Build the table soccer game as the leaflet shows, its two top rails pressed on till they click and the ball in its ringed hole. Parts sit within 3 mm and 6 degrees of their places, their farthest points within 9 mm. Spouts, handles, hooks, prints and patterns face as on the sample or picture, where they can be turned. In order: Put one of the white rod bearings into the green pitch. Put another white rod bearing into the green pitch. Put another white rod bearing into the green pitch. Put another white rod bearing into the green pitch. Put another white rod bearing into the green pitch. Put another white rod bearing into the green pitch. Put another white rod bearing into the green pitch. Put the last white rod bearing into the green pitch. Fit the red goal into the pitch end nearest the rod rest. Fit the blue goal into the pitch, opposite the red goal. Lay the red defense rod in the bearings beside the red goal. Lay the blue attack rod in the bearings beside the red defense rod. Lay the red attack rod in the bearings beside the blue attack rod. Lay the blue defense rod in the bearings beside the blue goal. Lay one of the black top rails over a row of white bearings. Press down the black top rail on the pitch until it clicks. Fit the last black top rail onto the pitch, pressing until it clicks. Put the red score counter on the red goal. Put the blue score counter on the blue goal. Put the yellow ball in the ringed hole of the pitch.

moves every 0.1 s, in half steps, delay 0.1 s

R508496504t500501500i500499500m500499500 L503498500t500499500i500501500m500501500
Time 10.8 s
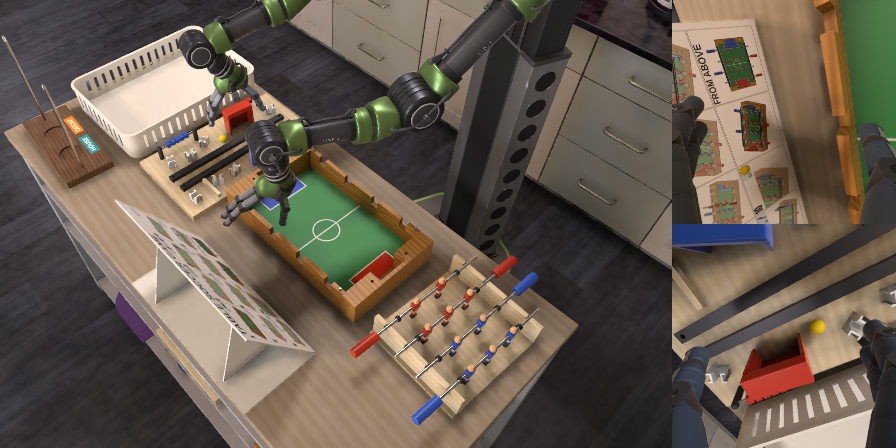C551 R429762565500600500407500462126t500425646i512574647m488574647e485675595 L451762470456588482581548533126t500575645i512426647m488426647e542702507

R500496500497502505500t500509500i500491500m500491500 L510498497499504498500t500491500i500509500m500509500
R488498495493504514500t500512500i500488500m500488500 L523496486498508494500t500488500i500512500m500512500
R471502487486510524500t500511499i500489499m500489499 L545492470495520491500t500489500i500511500m500511500
R454504479480518535500t500510499i500490499m500490499 L570488450491532486500t500489500i500511500m500511500
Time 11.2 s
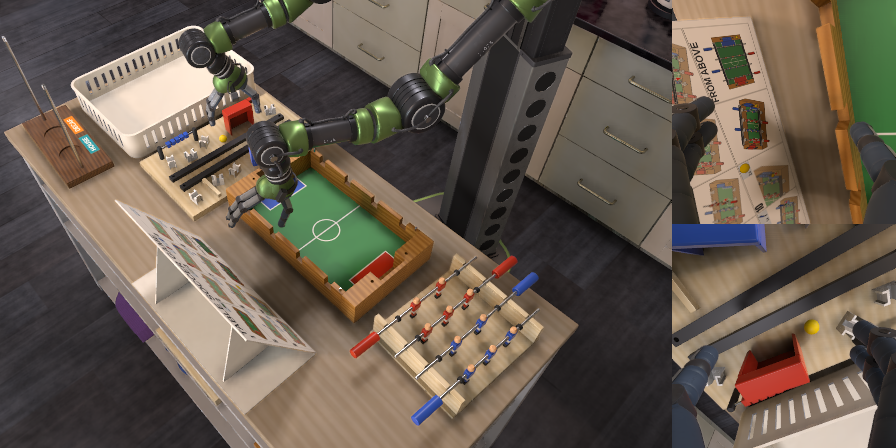C551 R426763564494600497407494464108t500437646i512562647m488562647e487681597 L454761468457589483584546529109t500564646i512438647m488438647e544703507

R452504480478534536500t500511500i500489500m500489500 L593486431487542485500t500489500i500511500m500511500
R463500489480548527500t500512500i500488500m500488500 L606484417484548484500t500489500i500511500m500511500
R481496503483562511500t500512500i500488500m500488500 L615486413483550483500t500489500i500511500m500511500
R499494514486572499500t500512500i500488500m500488500 L618484410483552480500t500489500i500511500m500511500
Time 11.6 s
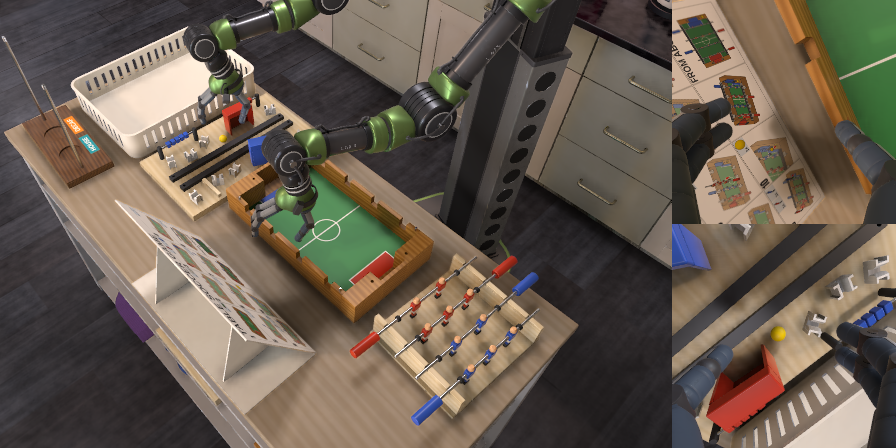C551 R419763561477597490404476488081t500450645i512548647m488548647e492690602 L470759456460591487591540503083t500551646i512451647m488451647e552708504

R515492521490578491500t500512500i500488500m500488500 L619484412488552476500t500489500i500511500m500511500
R526490528492580484500t500512500i500488500m500488500 L622484415494552471500t500489500i500511500m500511500
R534490532496578480500t500512500i500488500m500488500 L623486419500552466500t500489500i500512500m500512500
R541490534501576476500t500512500i500488500m500488500 L624486421505552465500t500488500i500512500m500512500
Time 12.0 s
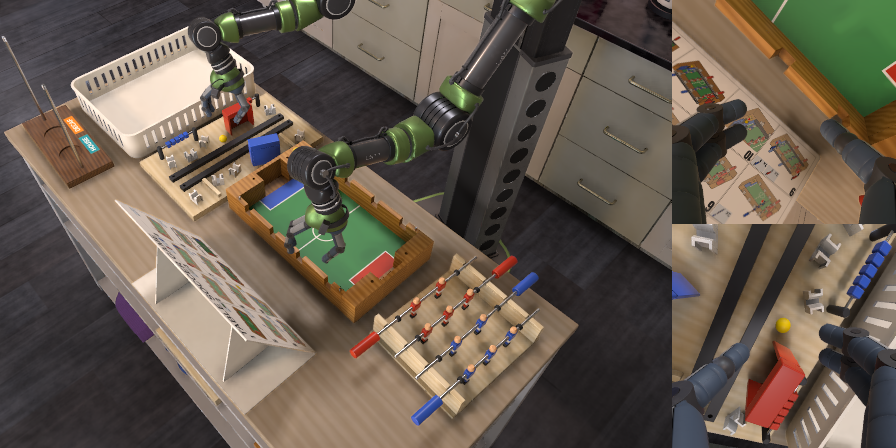C551 R421762565481598495407483532052t500465646i512534647m488534647e496697607 L489757442471595493593526474056t500537646i512464647m488464647e559711501

R541492531504564476500t500512500i500488500m500488500 L624486421509554467500t500488500i500512500m500512500
R536494525505550481500t500505499i500496499m500496499 L625486419509554470500t500487500i500513500m500513500
R524496516504532486500t500516495i500488497m500488497 L621486420510552474500t500494498i500505499m500505499
R513496510t500504499i500497499m500497499 L615486423508550478500t500483494i500514496m500514496
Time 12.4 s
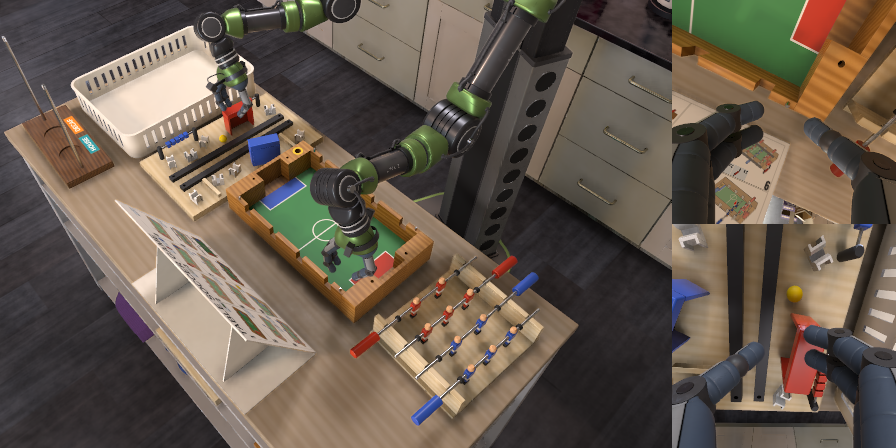C551 R427761569491600502420492559029t500477644i512523646m488523646e499701610 L509755429487599504585513448029t500523646i512477647m488477647e564711495

Rt500513496i500490498m500490498 L597486432507542484500t500495499i500504499m500504499
Rt500496502i500503501m500503501 L574488449505532488500t500488496i500510497m500510497
Rt500504500i500496500m500496500 L547492469502520493500t500504502i500498501m500498501
Rt500493503i500504502m500504502 L525496487t500506503i500496502m500496502
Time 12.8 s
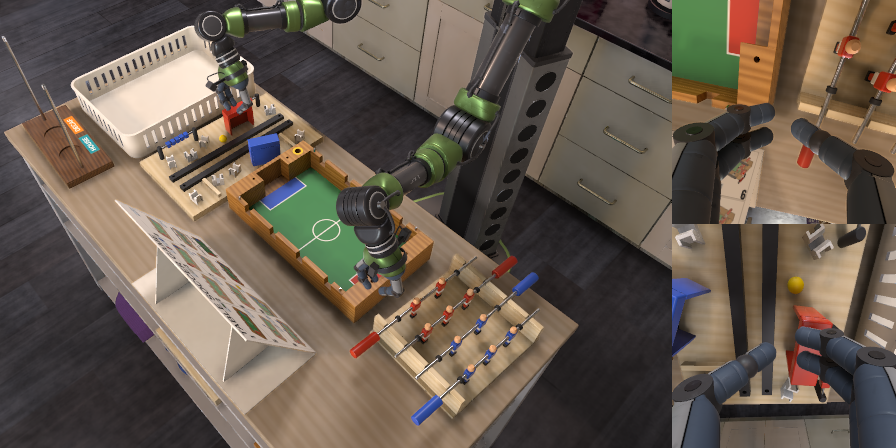C551 R428761569493600503421493561019t500483644i512519645m488519645e499701610 L523754419496599510573509433010t500513642i512486644m488486644e567711491

Lt500508503
hold
hold
L501498502500500500500
Rt500499500
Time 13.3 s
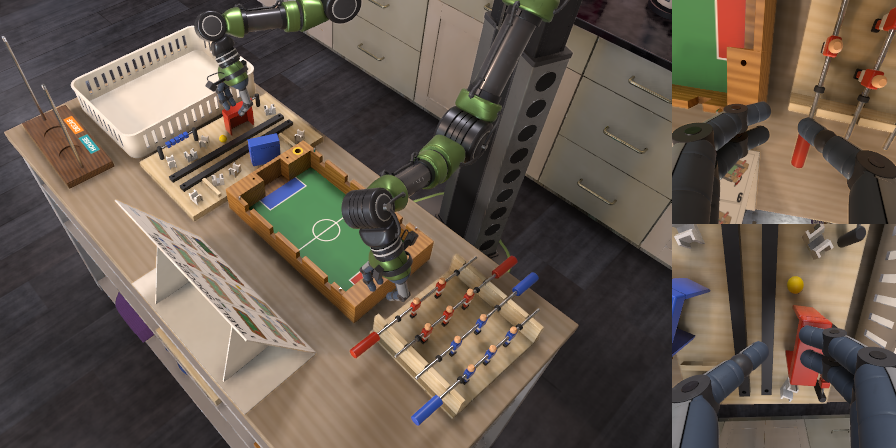C551 R428761570493600503421493561027t500478645i512521647m488521647e499701610 L524754418497600509572509431023t500521645i512480647m488480647e568711491

hold
R504498505
hold
hold
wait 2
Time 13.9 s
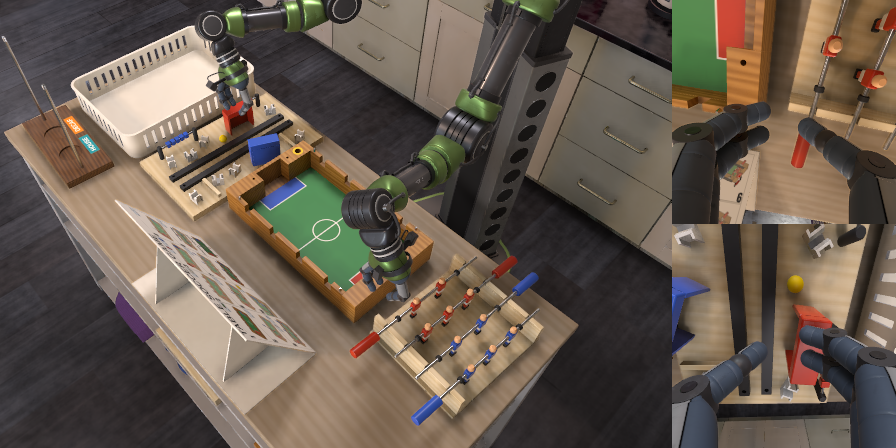C551 R428761570493600502421493561027t500477645i512521647m488521647e499701610 L524754418497599509572509431023t500521645i512480647m488480647e568711491

B500499501
B503496510
B508489525
R500498503 B513482542
B516477554
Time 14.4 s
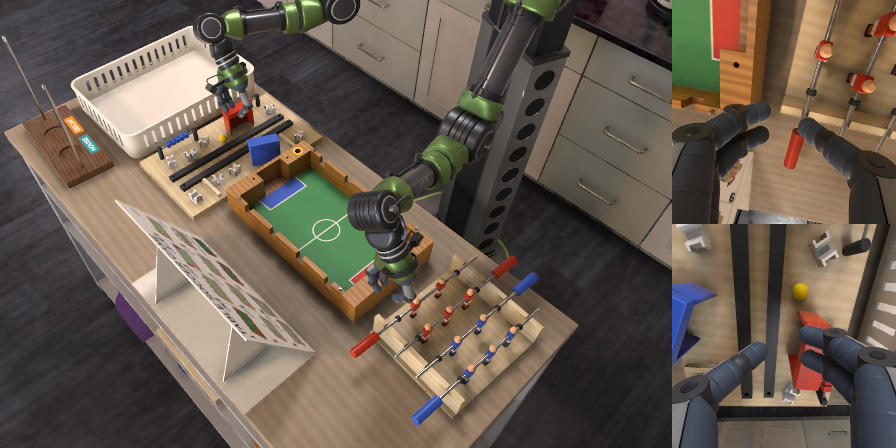C551 R426761560493600502417493556027t500477645i512521647m488521647e493701606 L533754416496599509577509437023t500521645i512480647m488480647e570711492

B519473563
B521471567
B521472566
B519475561
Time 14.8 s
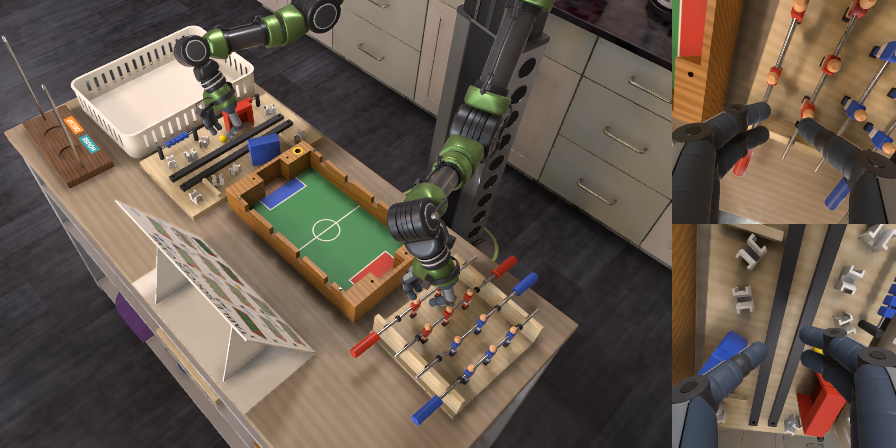C551 R421761538493600501409493541027t500477645i512521647m488521647e479701593 L551754414495600508587509451023t500521645i512480647m488480647e577711495

B516479551
B511485538
B506492521
hold
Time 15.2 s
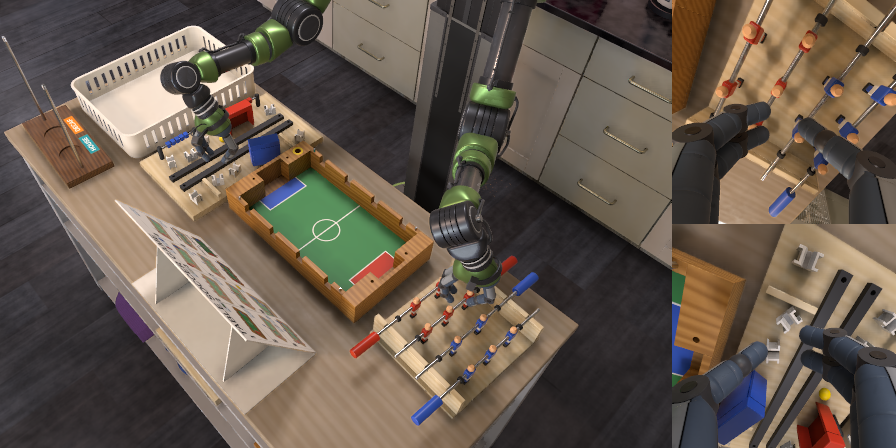C551 R421761519493600500404493527027t500477645i512521647m488521647e473701583 L567754414494600508593509463023t500521645i512480647m488480647e581711498

hold
hold
hold
hold
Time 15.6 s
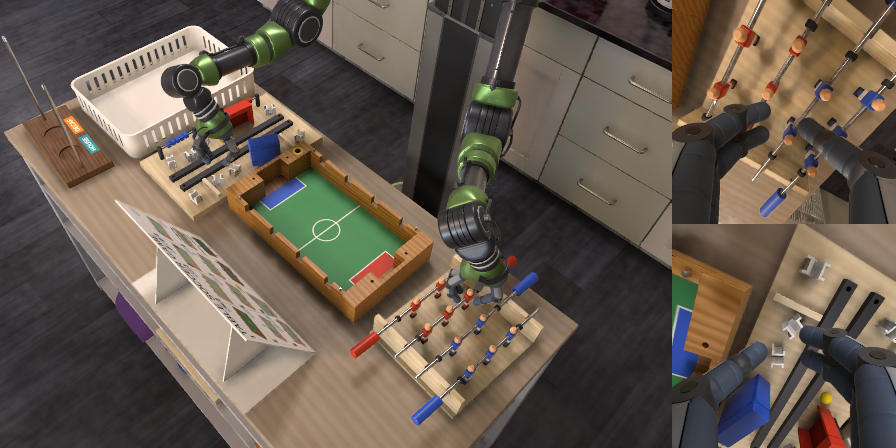C551 R422761519492600500404493527027t500477645i512521647m488521647e473701583 L568754414493599508593509464023t500521645i512480647m488480647e581711498

hold
hold
hold
hold
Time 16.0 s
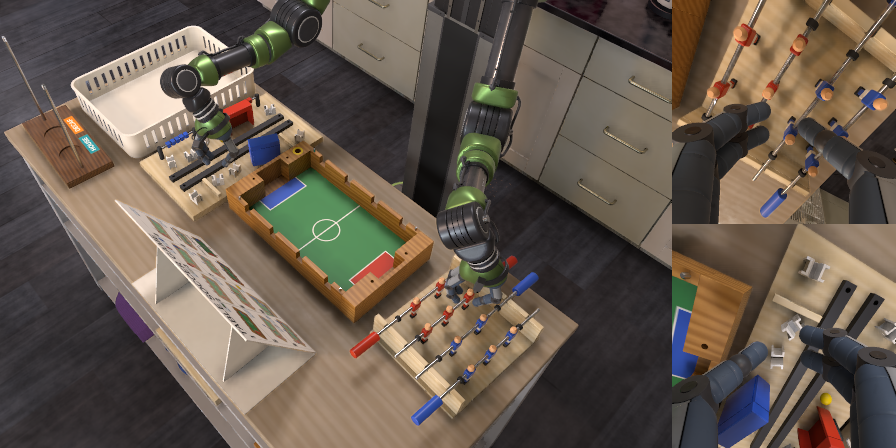C551 R422761518493600500404493527027t500477645i512521647m488521647e473701583 L568754414494600508593509464023t500521645i512480647m488480647e581711498

R501502504498508501500
R497508505497520503500
R494518508495540504500
R493524511495556504500
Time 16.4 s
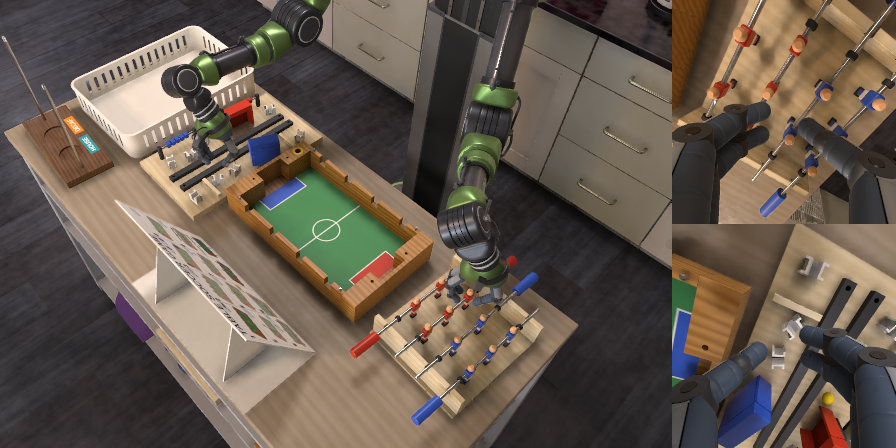C551 R422762519492600499406492533027t500477645i512521647m488521647e474703585 L568754414493599508593509464023t500521645i512480647m488480647e581711498

R492532515493570504500
R493534517491578505500
R493538517491582505500
R493538517489582506500
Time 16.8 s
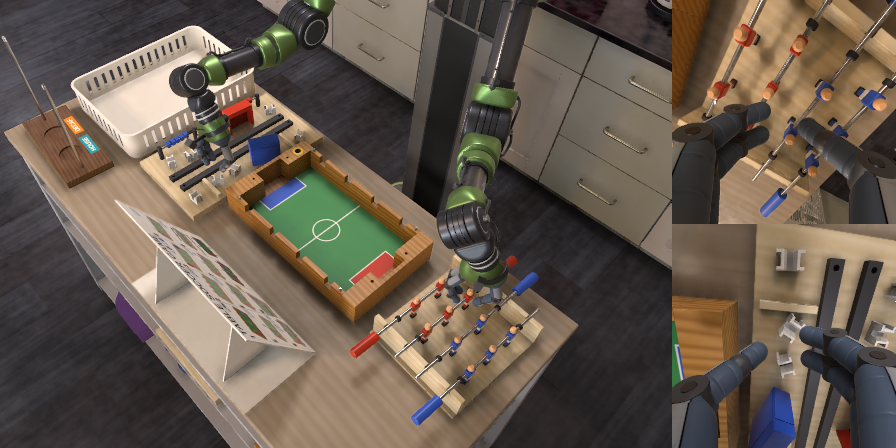C551 R420767521489599500426492566027t500477645i512521647m488521647e479709591 L568754414493599508593509464023t500521645i512480647m488480647e581711498

R492538515489580506500
R492534515489576506500
R493528513489562506500
R495520510491546505500
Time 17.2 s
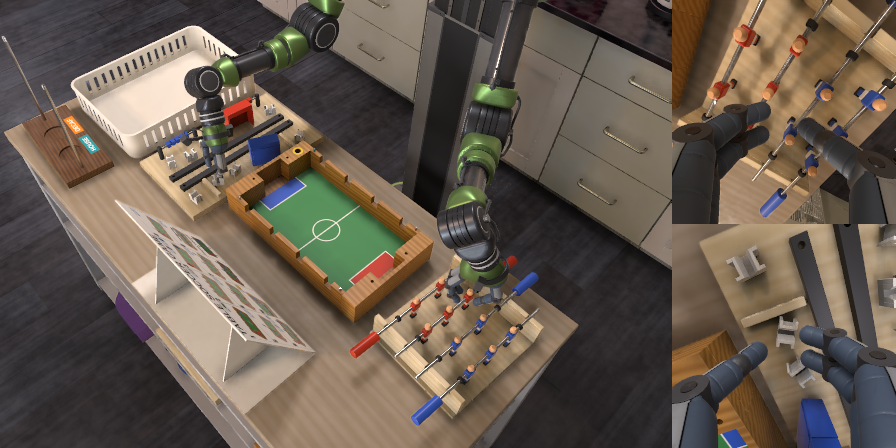C551 R419774523486599500466495594027t500477645i512521647m488521647e485715597 L568754414493599508593509464023t500521645i512480647m488480647e581711498

R498512507495526504500
R499504504
hold
hold
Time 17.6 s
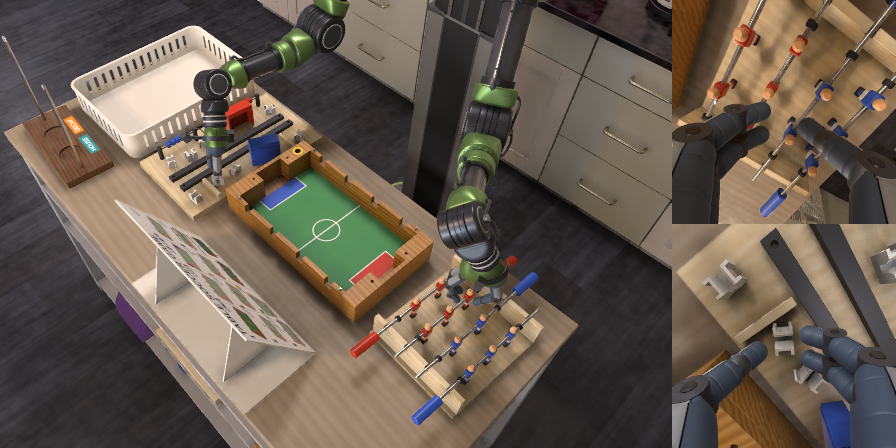C551 R418775523485599499477497597027t500477645i512521647m488521647e487716598 L568754414493599508593509464023t500521645i512480647m488480647e581711498

hold
R501506504
R503516503
R503530503
R503540503
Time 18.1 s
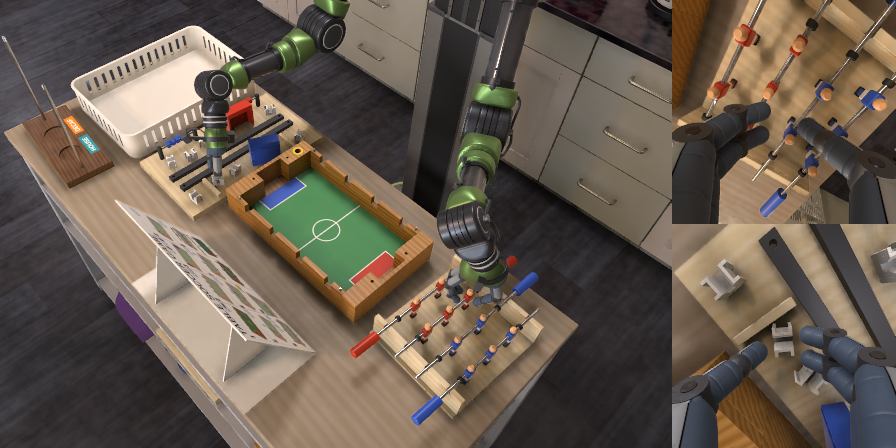C551 R418777524485599500477497597027t500477645i512521647m488521647e488716599 L568754414493599508593509464023t500521645i512480647m488480647e581711498

R503540503
R503532501
R501520502
hold
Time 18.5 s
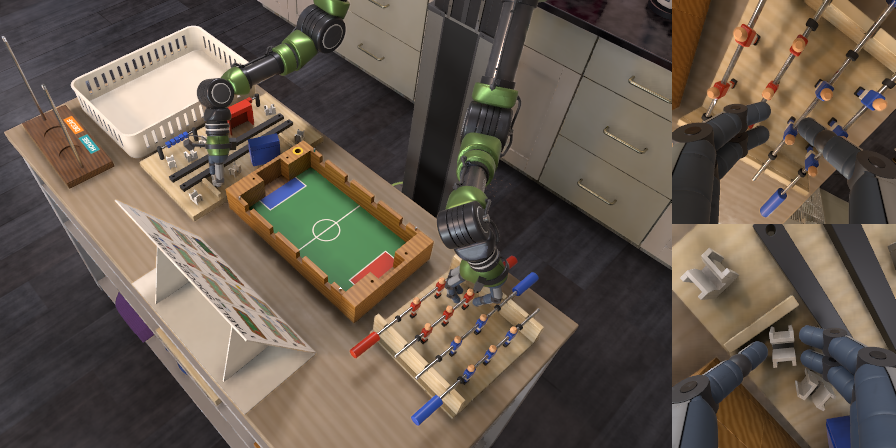C551 R418783524485599500477497597027t500477645i512521647m488521647e487716598 L568754414493599508593509464023t500521645i512480647m488480647e581711498

hold
hold
hold
Rt500505500i500495500m500495500
hold
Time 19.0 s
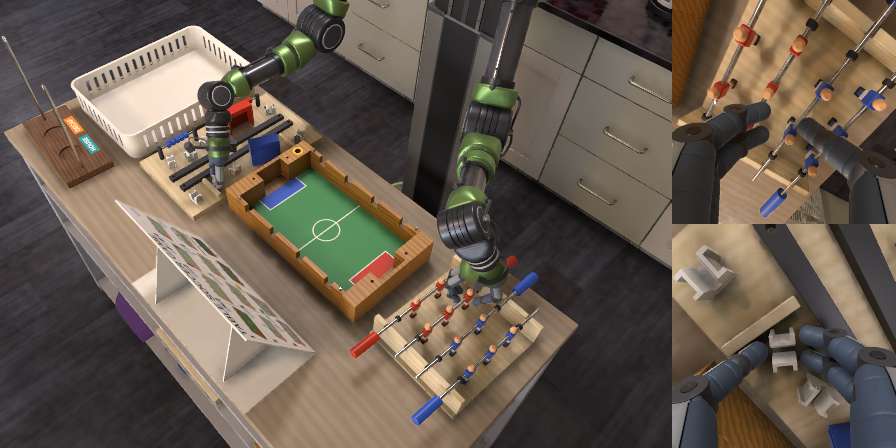C551 R418784524485599500477497597026t500478645i512521647m488521647e487716598 L568754414493599508593509464023t500521645i512480647m488480647e581711498

Rt500505500i500495500m500495500
Rt500505500i500495500m500495500
Rt500505500i500495500m500495500
Rt500502499i500498499m500498499
Rt500508496i500494497m500494497
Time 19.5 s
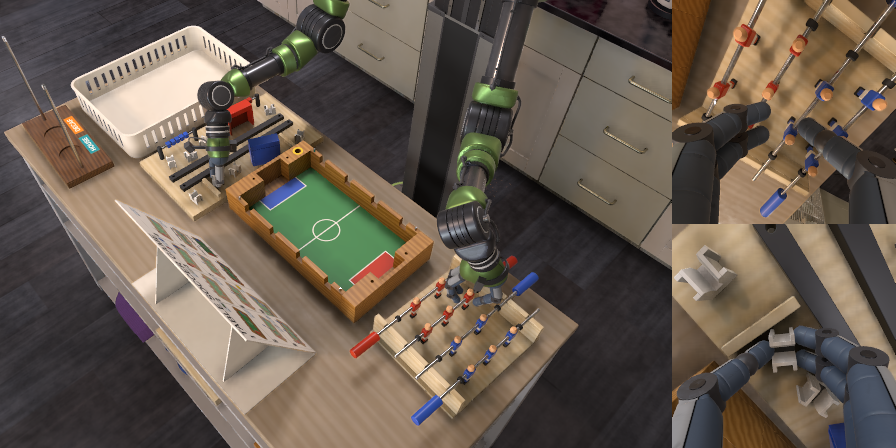C551 R418784524485599499477497597016t500483646i512516647m488516647e487716598 L568754414493599508593509464023t500521645i512480647m488480647e581711498

Rt500514493i500489495m500489495
R501494502t500516493i500488495m500488495
R501484502
R506464500500498500500
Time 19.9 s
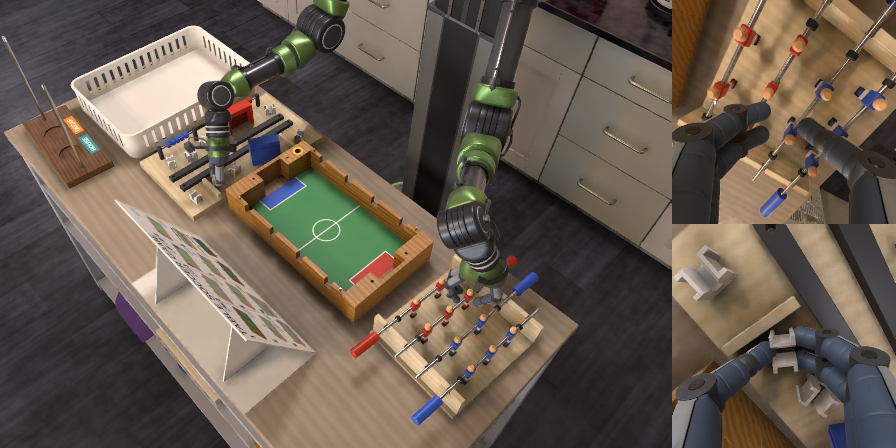C551 R418783524485599499477497597014t500484644i512515646m488515646e487716598 L568754414493599508593509464023t500521645i512480647m488480647e581711498

R515444500500494500500
R531424492501486497500
R552410486503476497500
R576406476503464495500
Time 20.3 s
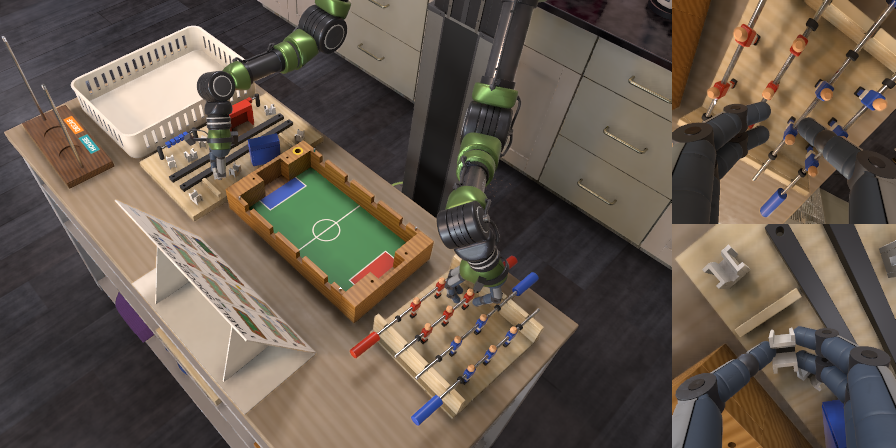C551 R422773522485599499471497595014t500484644i512515646m488515646e489717599 L568754414493600508593509464023t500521645i512480647m488480647e581711498

R597412469503454495500
R614430462505444494500
R627450458505438494500
R637470454505434494500
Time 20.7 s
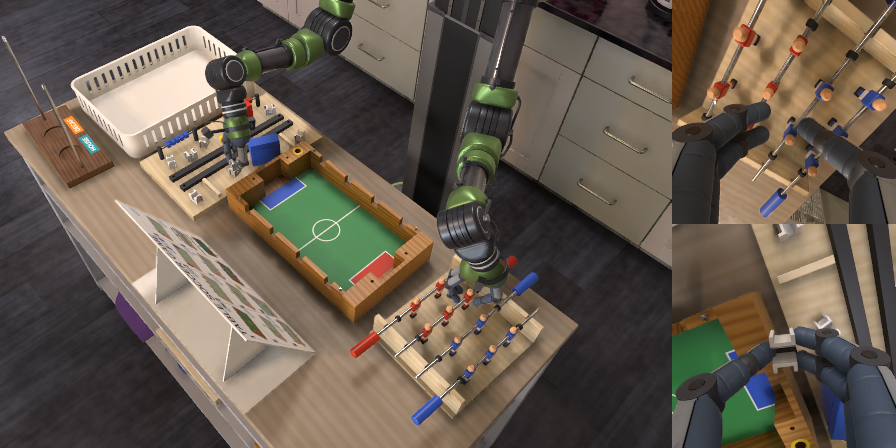C551 R439760516488599497445496583014t500484644i512515646m488515646e493718597 L568754414493599508593509464023t500521645i512480647m488480647e581711498

R641486455504430492500
R643494455502430493500
R643498455502428493500
R643498455500428494500
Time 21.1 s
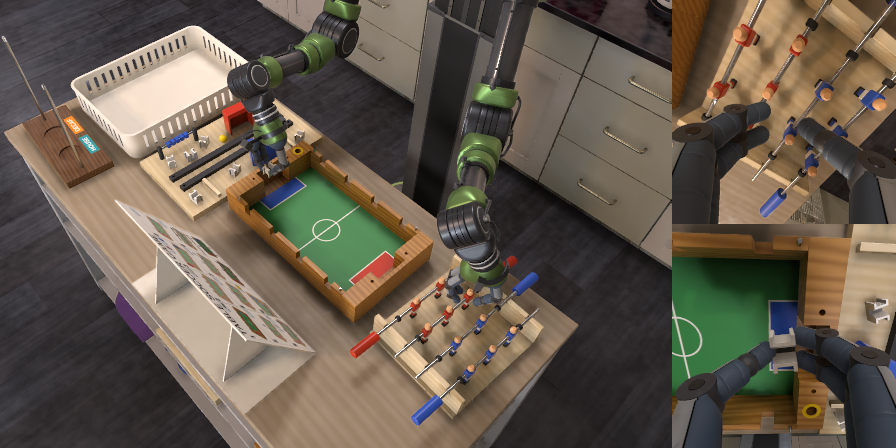C551 R462759508492600495417496556014t500484644i512515646m488515646e498718593 L568754414493599508593509464023t500521645i512480647m488480647e581711498

R643498455500428494500
R642498453499428496500
R642498451495428497500
R641498447493428498500
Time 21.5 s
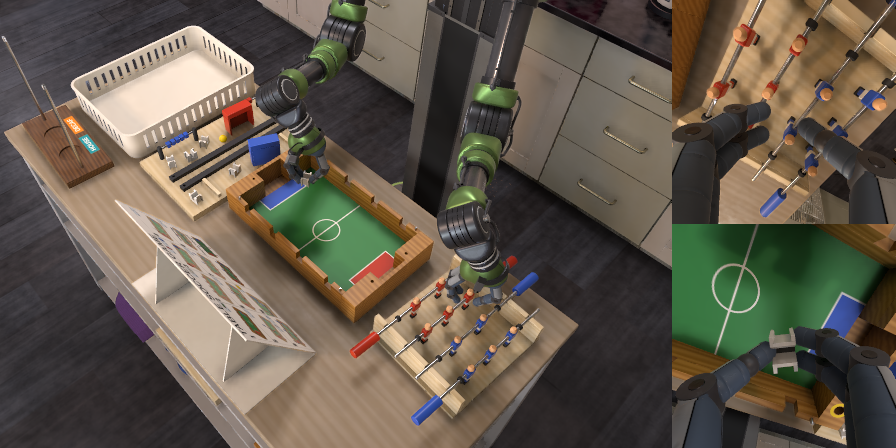C551 R489759499497600492401498513014t500484644i512515646m488515646e503716586 L568754414493599508593509464023t500521645i512480647m488480647e581711498

R640498445489430497500
R637498442487432498500
R637500442485432500500
R636504444485434500500
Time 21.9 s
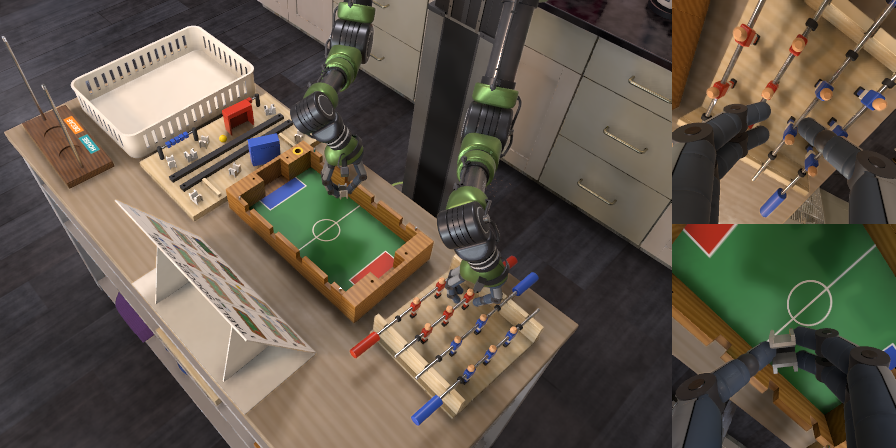C551 R508759490501599486402498479014t500484644i512515646m488515646e509713578 L568754414493600508593509464023t500521645i512480647m488480647e581711498

R637510450490434501500t500513495
R635522461496438501500
R629534471501440502500
R610540484504448501500
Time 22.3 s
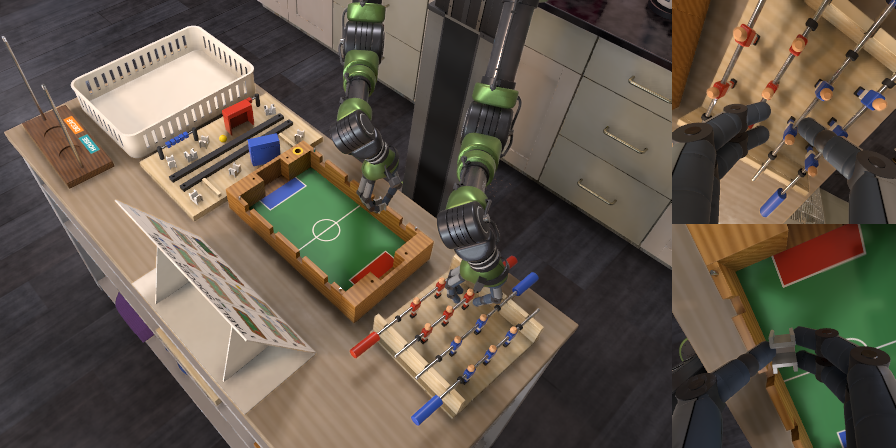C551 R533763482506599484418496443014t500484644i512515646m488515646e517706568 L568754414493599508593509464023t500521645i512480647m488480647e581711498

R584536492504460501500
R554524498502474499500
R528512502502486499500
R511504503
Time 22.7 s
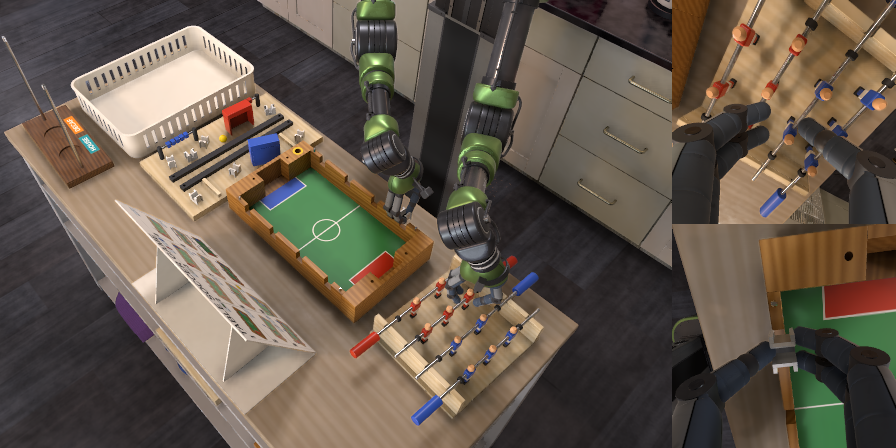C551 R542767481508599487428497431014t500484644i512515646m488515646e522701562 L568754414493599508593509464023t500521645i512480647m488480647e581711498

hold
hold
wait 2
R497498505498502501500
R495500506496502499500
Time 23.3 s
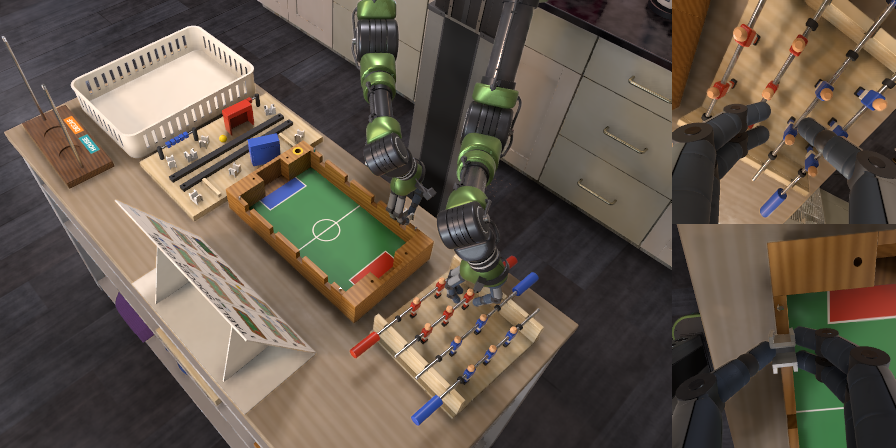C551 R542767481508599488428497431014t500484644i512515646m488515646e522700562 L568754414493599508593509464023t500521645i512480647m488480647e581711498

R494506506
R495510506
R499512504
R499514504
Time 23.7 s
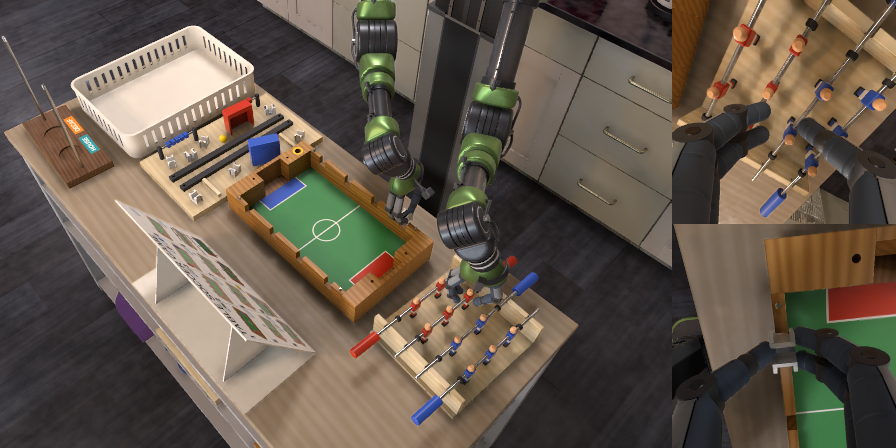C551 R541769481509599486427497431014t500484644i512515646m488515646e522702563 L568754414493599508593509464023t500521645i512480647m488480647e581711498

R501514504
R501514504
R501514502
R501514504
